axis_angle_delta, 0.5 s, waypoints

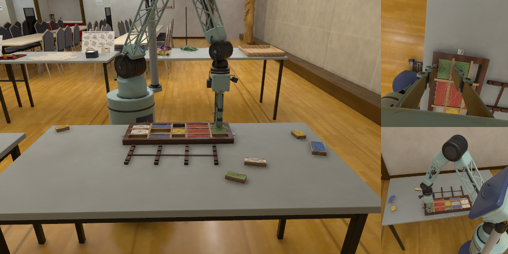R 627 96 56, 0 0 -100, 72 -69 0, 52. Base. Camera 1429 -899 585, -65 64 -41, 71 71 0

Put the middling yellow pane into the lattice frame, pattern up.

position: 12.9 8.5 1.6; rotation: 0.01 0.00 -1.00 31.6; gripper: 5.8
base: 0.0 0.0 0.0
